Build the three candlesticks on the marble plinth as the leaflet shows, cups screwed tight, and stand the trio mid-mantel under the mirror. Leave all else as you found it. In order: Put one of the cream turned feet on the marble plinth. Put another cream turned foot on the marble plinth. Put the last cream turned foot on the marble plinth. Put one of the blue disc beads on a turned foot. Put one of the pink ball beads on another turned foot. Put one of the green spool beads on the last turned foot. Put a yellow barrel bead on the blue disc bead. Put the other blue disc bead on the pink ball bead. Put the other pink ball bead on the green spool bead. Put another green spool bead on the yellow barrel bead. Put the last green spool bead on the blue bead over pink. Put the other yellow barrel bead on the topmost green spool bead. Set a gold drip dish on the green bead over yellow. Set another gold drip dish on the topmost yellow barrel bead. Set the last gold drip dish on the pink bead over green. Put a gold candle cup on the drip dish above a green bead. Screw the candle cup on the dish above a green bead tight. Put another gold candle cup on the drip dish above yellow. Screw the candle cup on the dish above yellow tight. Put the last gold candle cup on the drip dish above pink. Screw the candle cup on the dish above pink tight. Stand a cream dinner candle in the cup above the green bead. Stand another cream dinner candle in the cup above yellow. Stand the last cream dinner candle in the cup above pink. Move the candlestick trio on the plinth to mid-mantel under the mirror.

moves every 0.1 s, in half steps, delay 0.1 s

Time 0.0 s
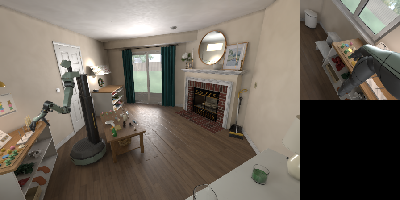C517 R194663556500600500439500421115t519487648i527625649m505626650r484626645e200651655

hold
R500494500
R500480500e500482500
R500464500e500464500
R500454500e500456500
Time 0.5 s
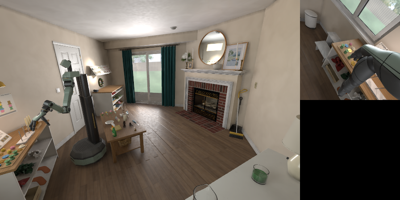C517 R194660556500600500439500421115t519487648i527625649m505626650r484626645e200649655

R501454502e502458499
R500462500e500460500
R500476500e500470503
hold
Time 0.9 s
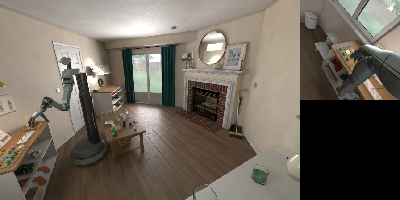C517 R195651556500600500439500421115t519487648i527625649m505626650r484626645e200640655

R500500500
hold
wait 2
B500500501
B501500505
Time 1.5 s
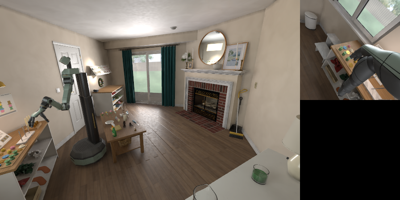C517 R195651556500600500439500421115t519487648i527625649m505626650r484626645e200638655

B502500511
B504500518
B505500525
B506500530
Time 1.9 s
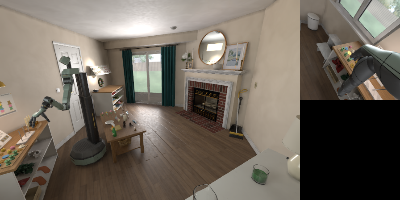C517 R199650555500600500441500419115t519487648i527625649m505626650r484626645e202638655

R503500500 B508500536
B509500541
B510500546
B510500550
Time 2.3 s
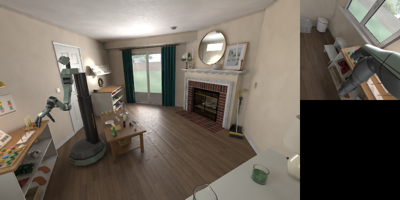C517 R217650553500600500450500413115t519487648i527625649m505626650r484626645e209638652

B511501555
B512501559
R503500501 B513501561
B514501563
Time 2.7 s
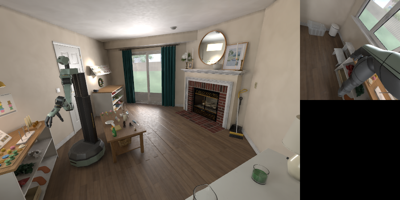C517 R244650554500600500466500406115t519487648i527625649m505626650r484626645e220638650

B514501565
B514501567
B514501568
B514501569
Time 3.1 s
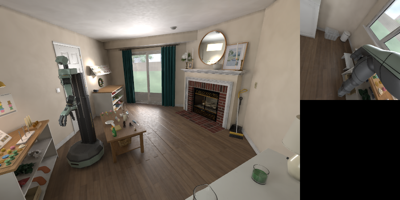C517 R277651560500600500485500401115t519487648i527625649m505626650r484626645e233638650

B514501568
B515501567
B514501566
B513501564
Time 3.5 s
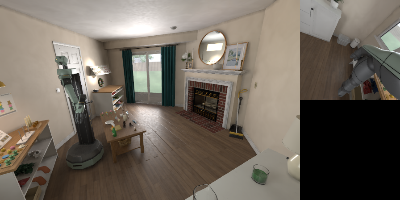C517 R308651574500600500506500400115t519487648i527625649m505626650r484626645e247638652

B513501561
B513501558
B511501554
R498500498 B510501550
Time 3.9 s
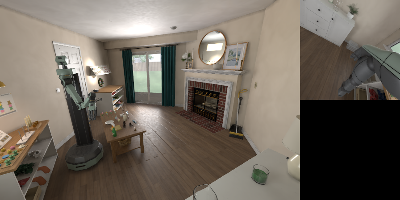C517 R334651591500600500525500403115t519487648i527625649m505626650r484626645e259638657

B510501546
B509501541
B507501535
B506500530
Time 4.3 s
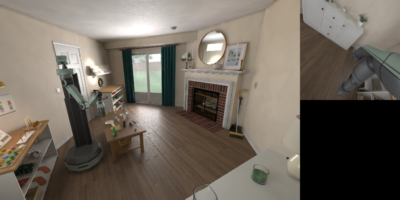C517 R351651608500600500538500408115t519487648i527625649m505626650r484626645e267638662

R498498499 B505500524
B504500518
R497500497 B502500512
B501500506
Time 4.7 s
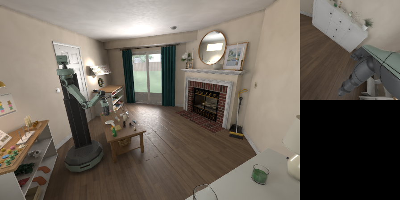C517 R358650617500600500545500411115t519487648i527625649m505626650r484626645e271638665

B504500502
B512500500
B523500498
B533500496
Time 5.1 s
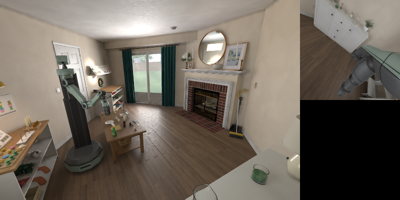C517 R360650617500600500546500411115t519487648i527625649m505626650r484626645e273638663

B542500495
R502502496 B549500495
B554500495
B557500495
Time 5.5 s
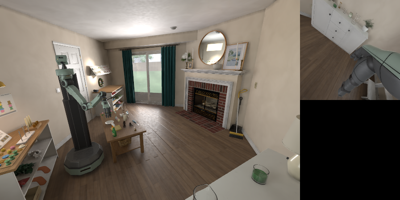C517 R368651600500600500546500411115t519487648i527625649m505626650r484626645e280638647

B557500495
B556500495
B553500496
B547500497
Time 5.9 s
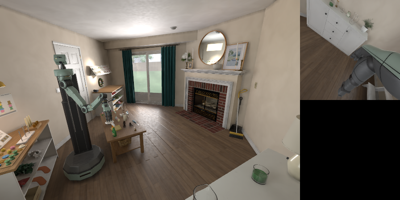C517 R378651575500600500544500410115t519487648i527625649m505626650r484626645e291638624

B539500497
B530500498
B520500499
B509500499
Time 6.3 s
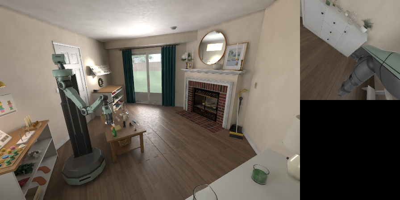C517 R385651558500600500544500410115t519487648i527625649m505626650r484626645e299638608

B502500497
B501500490
R499498502 B503500480
B504500470
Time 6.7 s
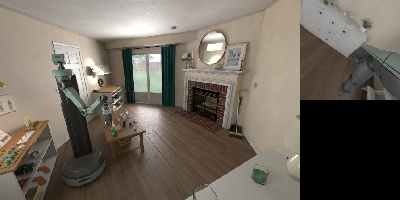C517 R384650553500600500542500409115t519487648i527625649m505626650r484626645e299638604

R500502494 B505500461
R497500497 B506500453
R496498499 B507500446
B507499441
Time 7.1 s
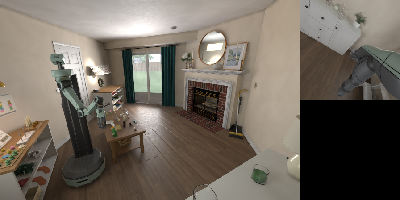C517 R374651534500600500531500405115t519487648i527625649m505626650r484626645e295638594

B508499438
B508499437
B508499437
B508499439
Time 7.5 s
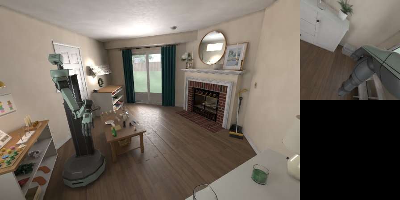C517 R352651506500600500513500401115t519487648i527625649m505626650r484626645e285638580

B508499442
B507499446
B506499452
B505500460
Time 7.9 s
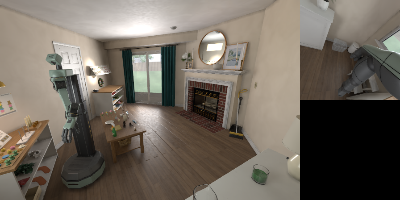C517 R326651483500600500495500400115t519487648i527625649m505626650r484626645e274638568

B504500469
R502498502 B503500477
R502500502 B502500487
R502500502
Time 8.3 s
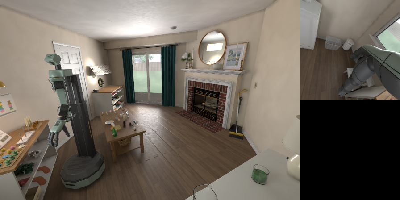C517 R310650473500600500485500401115t519487648i527625649m505626650r484626645e267638562

hold
R502498502
hold
hold
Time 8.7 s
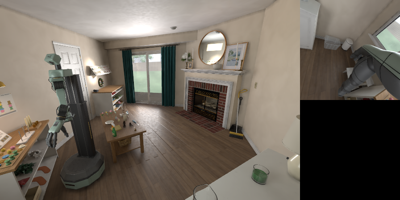C517 R309650472500600500484500401115t519487648i527625649m505626650r484626645e266638562

hold
E495500
E475501
E443501
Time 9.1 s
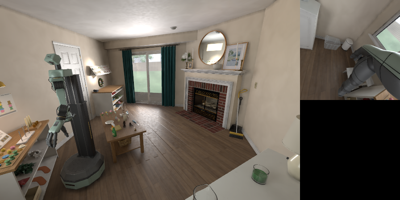C517 R309650472500600500484500401115t519487648i527625649m505626650r484626645e267638562

E410502
E384503
E373503
E378503
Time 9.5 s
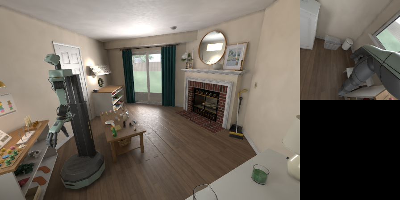C517 R309650472500600500484500401115t519487648i527625649m505626650r484626645e267638562

E400502
E434501
hold
hold
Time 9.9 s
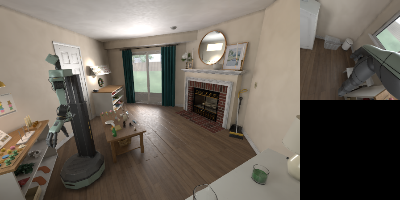C517 R309650472500600500484500401115t519487648i527625649m505626650r484626645e267638562

hold
hold
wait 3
Ri499500500m500497500
Ri497500500m500477497r500485501
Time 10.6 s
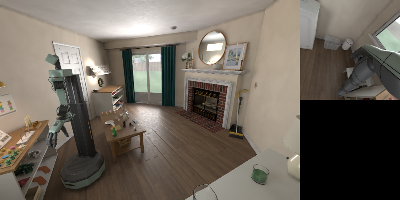C517 R309650472500600500484500401115t519487648i527625649m505626650r484626645e267638562

Ri495500500m501444479r500454492
Ri494500499m502436451r502429461
Rm502458448r503444442
Rm502486466r503475451
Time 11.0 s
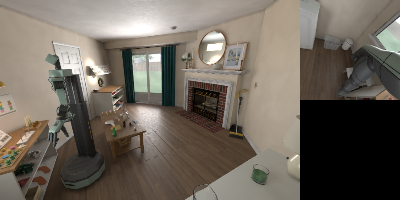C517 R309650472500600500484500401084t519487647i521622650m507559612r485559620e267638562

hold
Rm500499496r500499492
Rt500501500i499501500r500501495
R494500503500502500500t500504501i499497500m500500499
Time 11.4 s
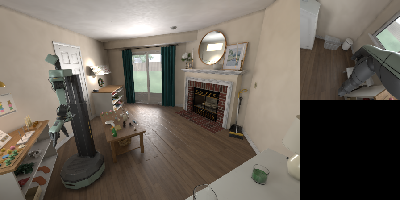C517 R309650472500600500484500401080t520487648i520620650m508552590r487547583e267638562

R482500508498504499500t500507501i500494500
R461502517498508499500t500509501i500491500
R440506526498514499500t500510500i500491500
R422506532497518498500t500510500i500490500
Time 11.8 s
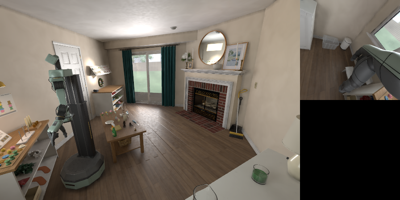C517 R303651475501600499480499402066t520496649i520611650m508552590r487549580e264640564

R409508538498522496500t500510500i500490497
R403508542498524496500t500510499i500490491
R400508542497524498500t500510495
R400508542497524498500t500510487i500496491
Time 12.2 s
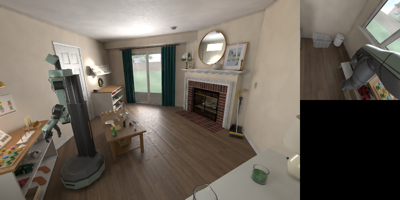C517 R283652483503600495464497407046t520510648i520597644m508552590r487549580e255648572

R400508542498524499500t500506490i501496493
R401508541498524499500t499501496i501497495
R403508542497524498500t500502496i500500499
R403508542497524498500t501502496i500500499
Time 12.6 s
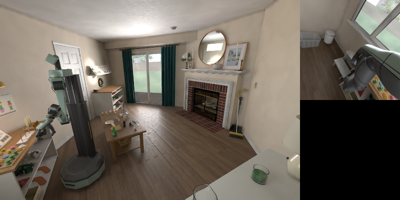C517 R262654492505600491448495415036t520517638i521592635m508552590r487549580e245654582

R401508541497524501500
R400508542497524501500
R402510543497524498500t500500499
R403510542497524498500
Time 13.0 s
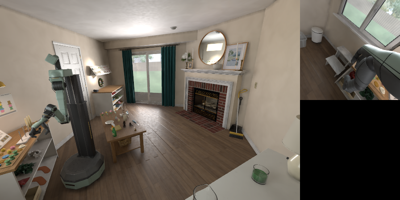C517 R240655501505599487433494426033t521520634i521592635m508552590r487549580e236658593

R403508542497524498500
R401508541497524498500
R401508541496524500500
R403508542496524500500
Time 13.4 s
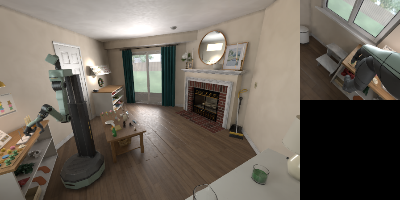C517 R219657510505599484421494439033t521520633i521592635m508552590r487549580e230660604

R403506542497526498500
R403508542497526498500
R401510541496524500500
R403514542496524500500
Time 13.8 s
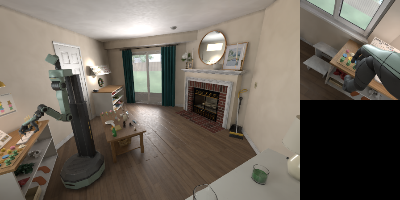C517 R197659519504598480411494454033t521520633i521592635m508552590r487549580e229661613

R403520542496526500500
R407530539496526500500
R409538538498526499500
R410546537498526499500
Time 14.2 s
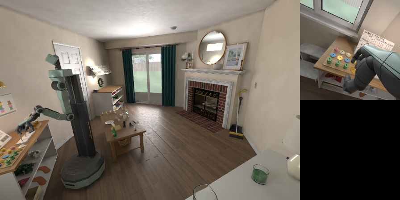C517 R177664528503597476404495472033t521520633i521592635m508552590r487549580e231661618

R413552536496524500500
R418558536496524500500
R420562535496526500500
R422566532496526500500
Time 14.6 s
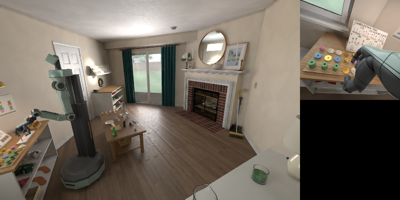C517 R158676536500596473401497489033t521520633i521592635m508552590r487549580e234660620

R423568530496524500500
R422566532496524500500
R424566533496524500500
R436566528498522499500
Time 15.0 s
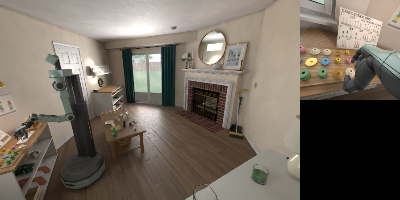C517 R141690543497595469400499507033t521520633i521592635m508552590r487549580e234660619

R451564521498516499500
R471552511499510502500
R488536505
R497520501
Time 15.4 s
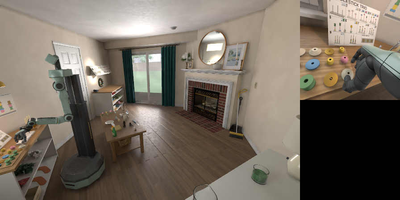C517 R132702546495595469401501517033t521520633i521592635m508552590r487549580e232661616

hold
R500502500
hold
hold
R500508500
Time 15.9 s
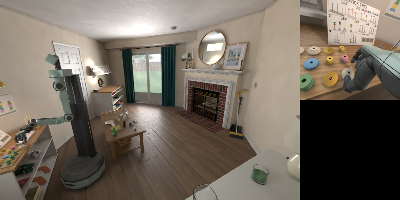C517 R132704547494595469402500517033t521520633i521592635m508552590r487549580e233661617

R500518500
R500530500
R499538502
R499538502
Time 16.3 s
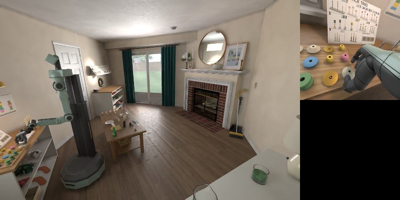C517 R132708547495595469401500517033t521520633i521592635m508552590r487549580e233661617

R500530500
R500522500
R500514500
R500508500
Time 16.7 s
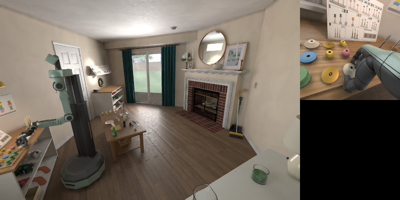C517 R132715547495595469401500517033t521520633i521592635m508552590r487549580e233661617

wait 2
Ri501498497
Ri501495496
hold
Ri501496498
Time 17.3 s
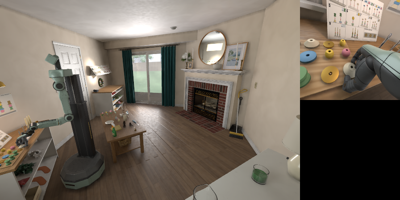C517 R132716547494595469402500517032t521520633i522590632m508553589r487549580e233661617

Rt500502500i500501500
Rt500505499i500499500m500500498r500500498
R500500500m500500496r500500496
R500494500t501506496i500497498
R500486500m500500497r500500497
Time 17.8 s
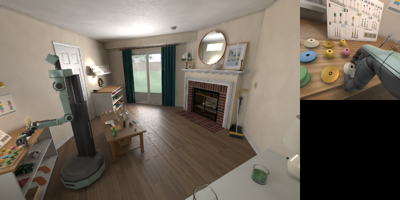C517 R132715547494595469402500517030t521522633i522588631m508553586r487549577e233661617

R500474500i501496498m500500498
R499462502i501495499m500500498r500501498
R495448504500502500500i501494499m500500497r500501498
R490436510500504500500t500505499i501493498m500500497r500501497
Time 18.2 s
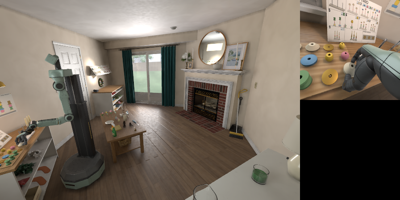C517 R132709547494595469402500518029t522523630i522589630m508553583r487550574e233661617

R480434519500506500500
R473438528500508500500t500506499i501492498m500500498r500500498
R470442533501510498500t500507499m500501498r500501498
R469444535501510498500i501491497m500501497r500501498
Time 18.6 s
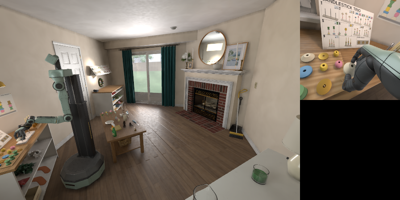C517 R127695552493595469403500523029t522523630i522588631m508553580r487550571e231661615

R467444534500512500500t500508498i501490497r500501498
R466446536500512500500
R466446536502510501500m500500498r500500498
R465448538502510501500
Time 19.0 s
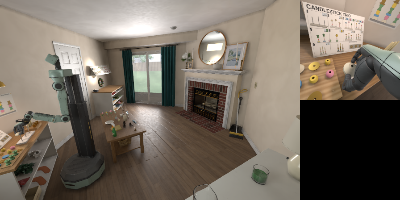C517 R119682560490595469405500531029t522523630i522588631m508554577r487551569e226661612

R463454537500512500500
R465466538501512498500
R469486535503508499500
R473504528502506501500
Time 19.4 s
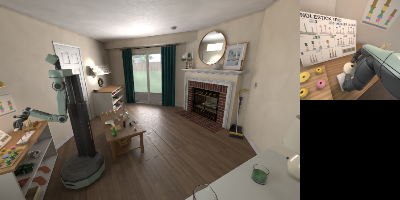C517 R112674568488595470408501539029t522523630i522588631m508554576r487551568e219660609

R483516518
R493518508
Ri502490496
R500504500
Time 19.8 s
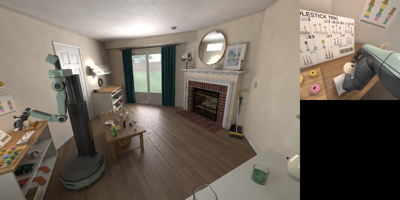C517 R108677572487595471408500540029t522523630i522588631m508554576r487551568e217660609

hold
hold
hold
R503500499501502503500
R503502499502502508500
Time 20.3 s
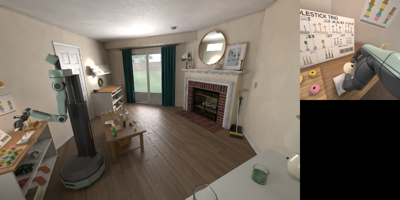C517 R108677572487595471409500540029t522523630i522588631m508554576r487551568e218660609

R503506499505500512500
R504508498506500515500
R504510498505500512500
R503510499502500508500
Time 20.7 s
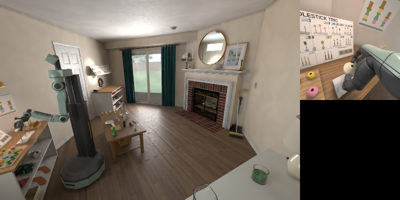C517 R109678572479594474409491541029t522523630i522588631m508554576r487551568e222660611

R502510501
R500514500
R498522499
R500532500t500508499i502489495
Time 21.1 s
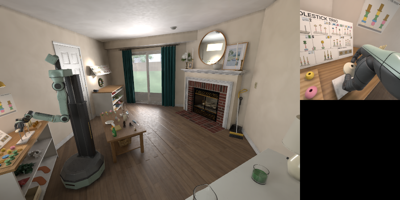C517 R109681572476594475410488541029t522523630i522588631m508554576r487551568e225661612

R500538500
R500542500
R503544499
R503544499
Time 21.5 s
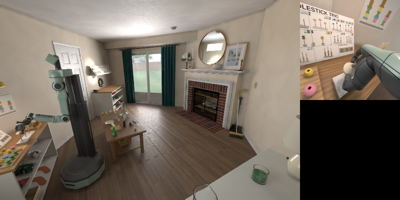C517 R108689572476594475409488541029t522523630i523588630m508554576r487551568e227661613

R501544498
R500546500
R501554498
R501560498
